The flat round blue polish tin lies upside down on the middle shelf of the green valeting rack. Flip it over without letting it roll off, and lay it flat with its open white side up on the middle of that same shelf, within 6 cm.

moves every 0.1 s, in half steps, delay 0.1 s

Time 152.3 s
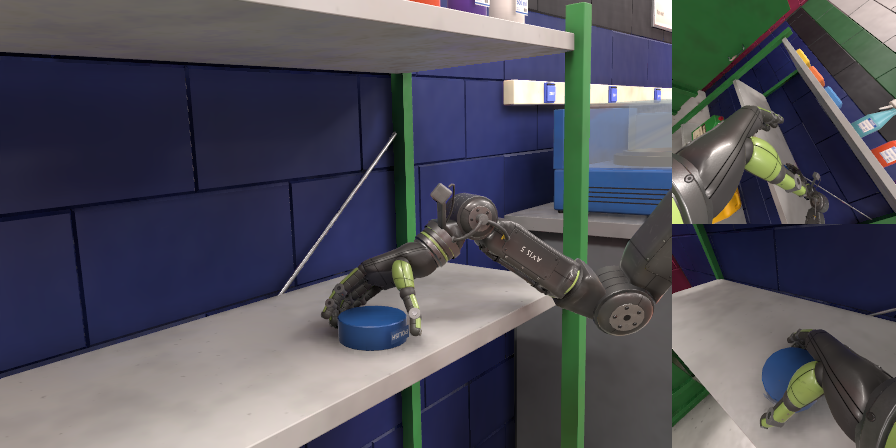C509 R510567452468577444411495545096t515484621i521615619m504606623r487605620l472613596e612572480 L583503362455495589589497545096t515512623i521394624m504394625r487393622l472396602e656575319

Rt502518505m498495503r501500501
Rt502524505m499495503r503501501
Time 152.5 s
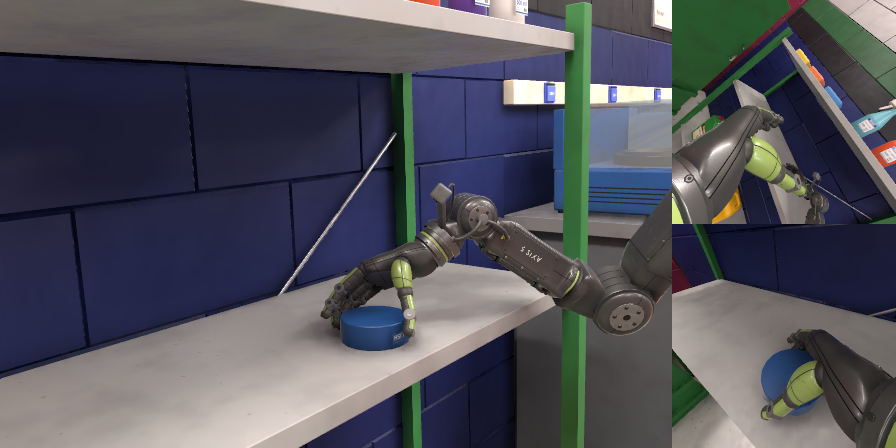C509 R510566452468576444411495545096t516490623i521615619m502603624r484599621l471613596e612572481 L583503362455495589589497545096t515512623i521394624m504394625r487393622l472396602e656575319

Rt500524504m500493503r503489501
Rt499525502
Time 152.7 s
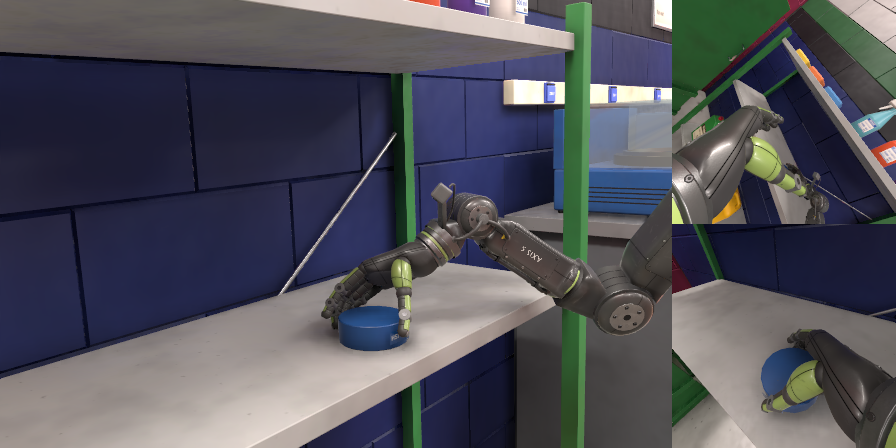C509 R510566452468577444411495545096t518498626i521615619m502605626r486605621l472613596e612572481 L583503362455495589589497545096t515512623i521394624m504394625r487393622l472396602e656575319

Rt497525502r501485502
Rt495525501m500490501
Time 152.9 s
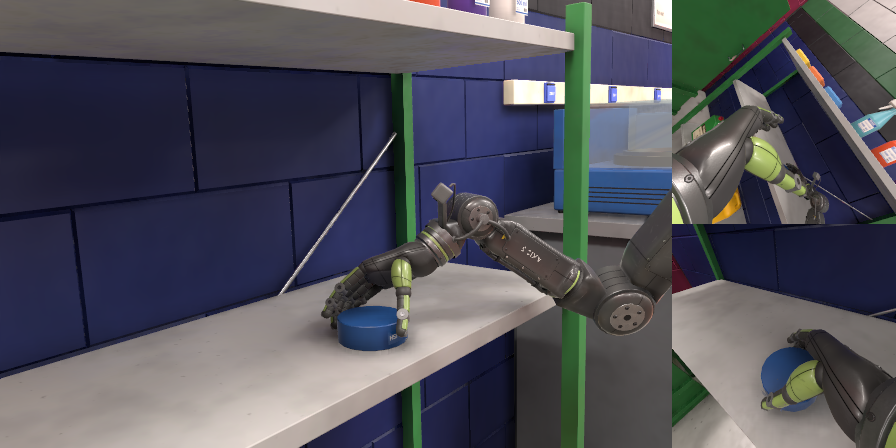C509 R510566452467576444411494545096t519499626i521615619m501605626r486604621l472613596e612572481 L583503362455495589589497545096t515512623i521394624m504394625r487393622l472396602e656575319

Rt494526501
Rt493526501
hold
R501492498506498496500
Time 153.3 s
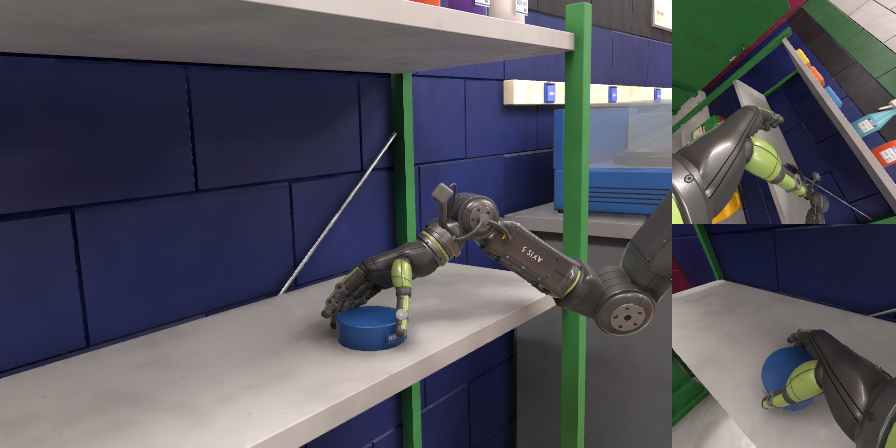C509 R510566452467576445411494545096t518500626i521615619m501606626r485605621l472613596e612572481 L583503362455495589589497545096t515512623i521394624m504394625r487393622l472396602e656575319

R499482497514496494500
R496472496523496494500
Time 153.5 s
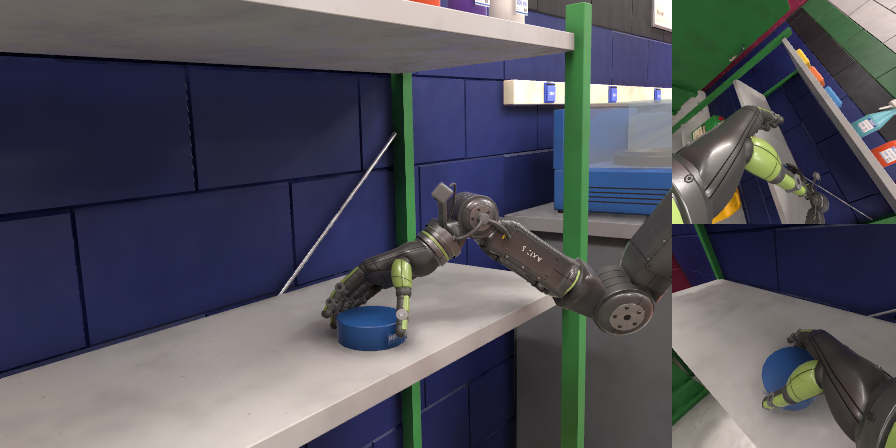C509 R510566452468578446410494544096t517500626i521615619m501606626r485605621l472613596e611572481 L583503362455495589589497545096t515512623i521394624m504394625r487393622l472396602e656575319

R493464492533494492500e452452534
R492462489536492491500e446434549
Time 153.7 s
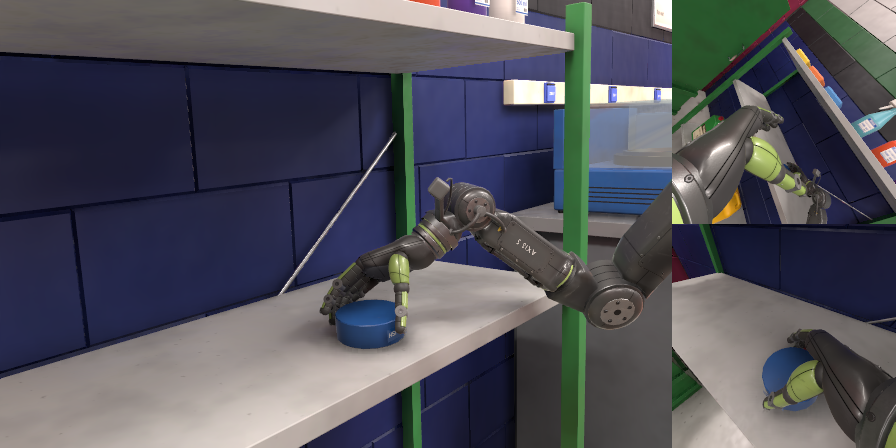C509 R510564452471583452410493542096t516500626i521615619m501606626r485605621l472613596e607569482 L583503362455495589589497545096t515512623i521394624m504394625r487393622l472396602e656575319

R489468490536492491500e447430543
R487474487536492491500e446430527
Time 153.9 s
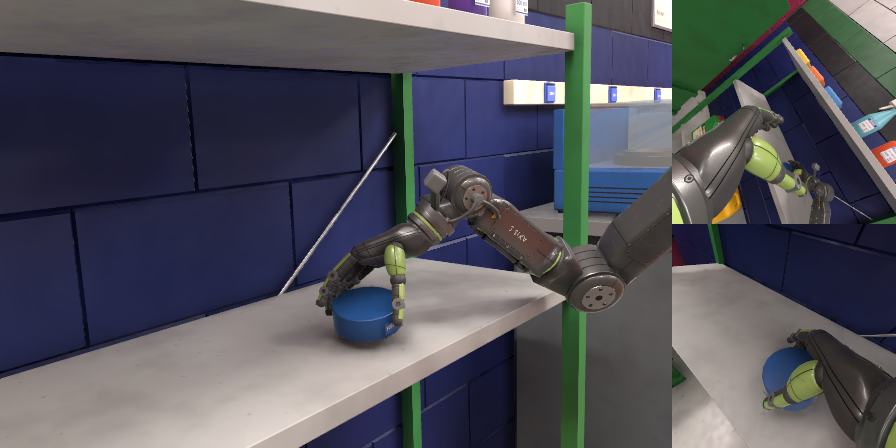C509 R508561451476590463408491538096t516500626i521615619m501606626r485605621l472613596e601562487 L583503362455495589589497545096t515512623i521394624m504394625r487393622l472396602e656575319

R485478486536492491500e447432516
R483480485534492490500e448434505
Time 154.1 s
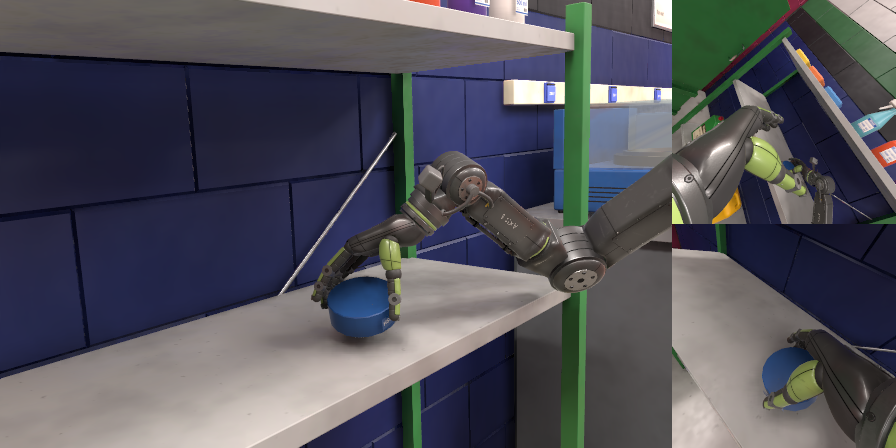C509 R507559450480595475407489534096t516500626i521615619m501606626r485605621l472613596e596555490 L583503362455495589589497545096t515512623i521394624m504394625r487393622l472396602e656575319

R482484482534492490500e452438494
R480486481536492491500e454440484
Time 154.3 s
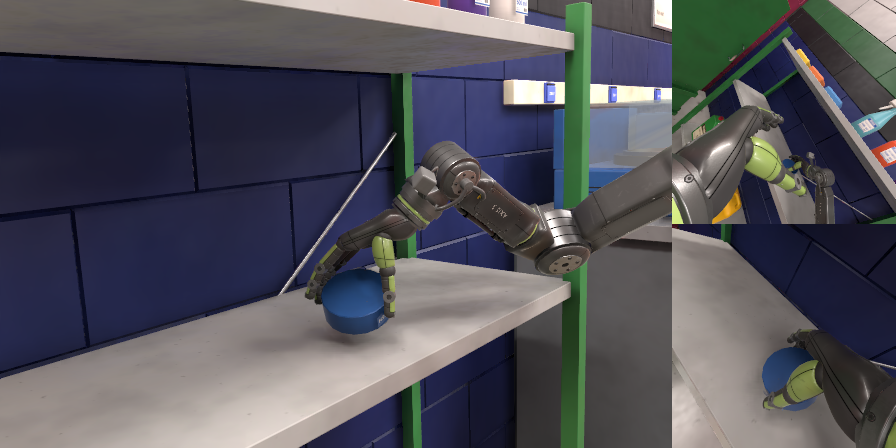C509 R505557449484598487405489530096t516500626i521615619m501606626r485605621l472613596e590547491 L583503362455495589589497545096t515512623i521394624m504394625r487393622l472396602e656575319

R480488481536492491500e457442478
R480492481536494491500e460446473
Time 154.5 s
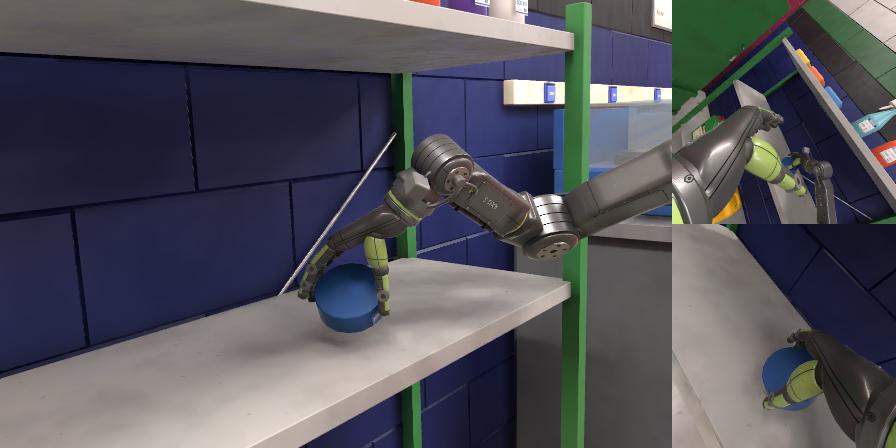C509 R503556447488599500404488525096t516500626i521615619m501606626r485605621l472613596e585541489 L583503362455495589589497545096t515512623i521394624m504394625r487393622l472396602e656575319

R480494478535492493500e463448468
R480496478535492493500e465450462
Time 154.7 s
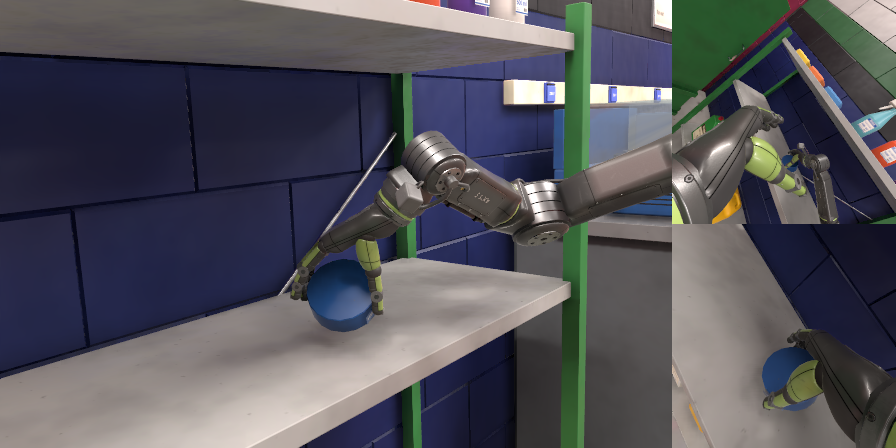C509 R500556446491599513403489522096t516500626i521615619m501606626r485605621l472613596e580535486 L583503362455495589589497545096t515512623i521394624m504394625r487393622l472396602e656575319

R480500481534492490500e468452457
R482502482534492490500e472456454
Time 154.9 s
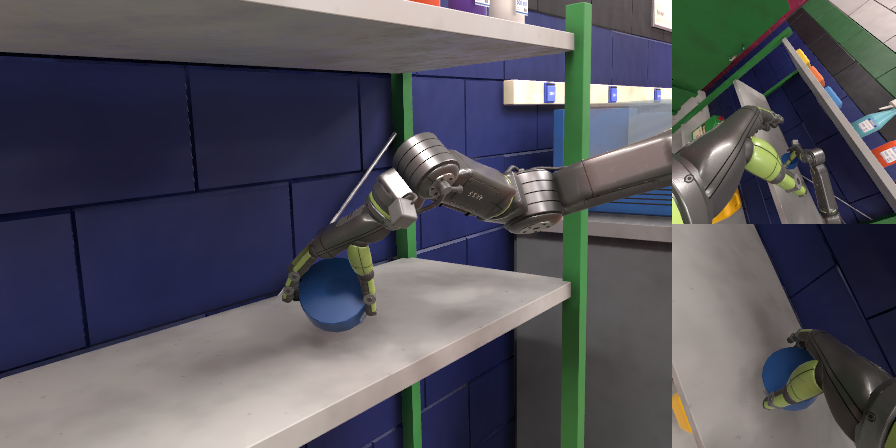C509 R498556444493596526402489517096t516500626i521615619m501606626r485605621l472613596e577529482 L583503362455495589589497545096t515512623i521394624m504394625r487393622l472396602e656575319

R484502483536492491500e475458452
R486504484536492491500e477460448
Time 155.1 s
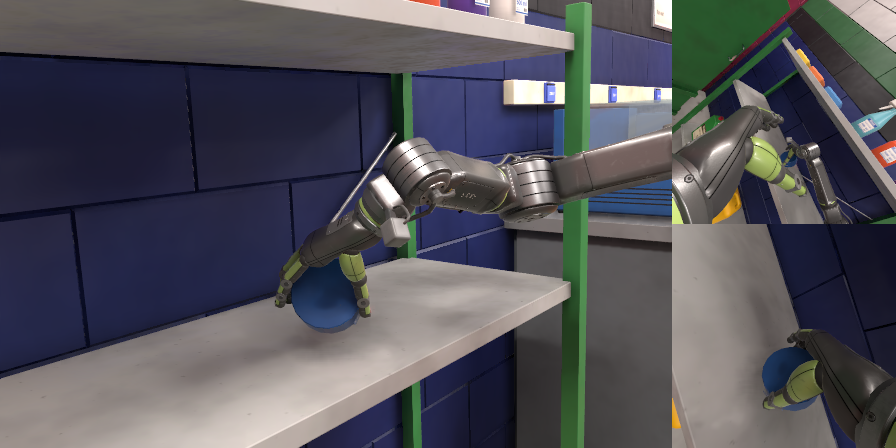C509 R496556443497593538401491513096t516500626i521615619m501606626r485605621l472613596e574524478 L583503362455495589589497545096t515512623i521394624m504394625r487393622l472396602e656575319

R488506485535492493500e480462447
R489508486535492493500e485468445
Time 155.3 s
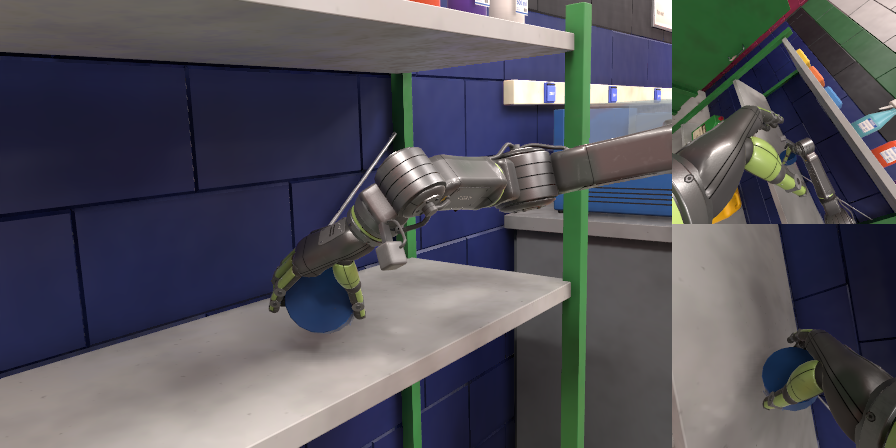C509 R494557442498587550401493509096t516500626i521615619m501606626r485605621l472613596e571520472 L583503362455495589589497545096t515512623i521394624m504394625r487393622l472396602e656575319

R492508489533494492500e487472442
R496508491529494492500e493480452
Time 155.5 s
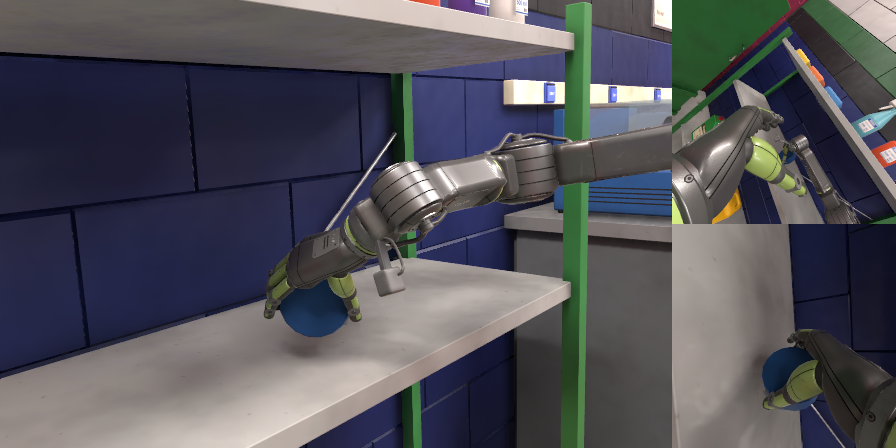C509 R492558441499579561400495505096t516500626i521615619m501606626r485605621l472613596e570516466 L583503362455495589589497545096t515512623i521394624m504394625r487393622l472396602e656575319

R498506495525494495500e497488462
R500502496518496496500
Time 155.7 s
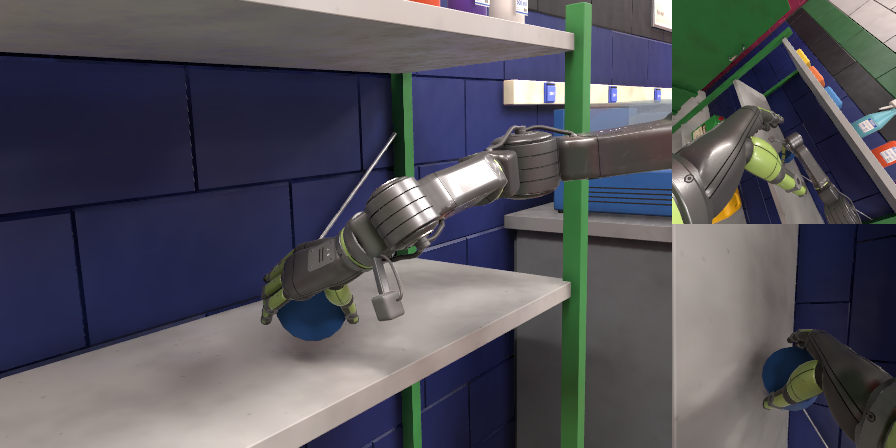C509 R492560440500572570400498503096t516500626i521615619m501606626r485605621l472613596e569514461 L583503362455495589589497545096t515512623i521394624m504394625r487393622l472396602e656575319

R503502499513498497500e498492477
hold
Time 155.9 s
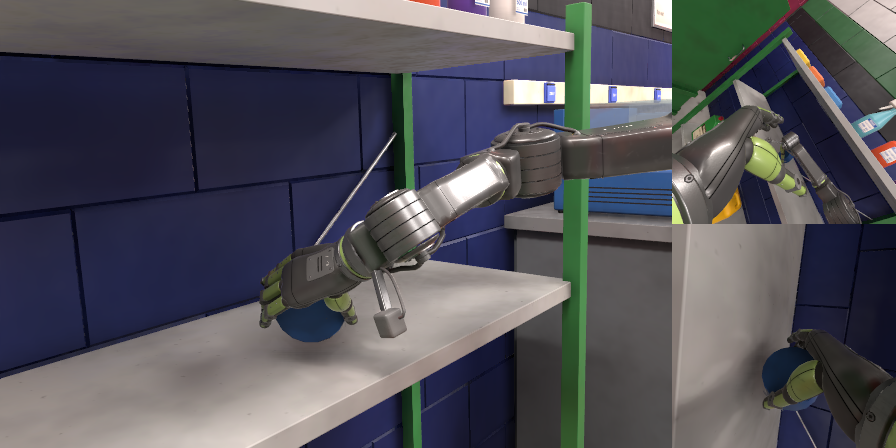C509 R491560440500566575400500501096t517500626i521615619m501606626r485605621l472613596e568513458 L583503362455495589589497545096t515512623i521394624m504394625r487393622l472396602e656575319

R503496499
hold
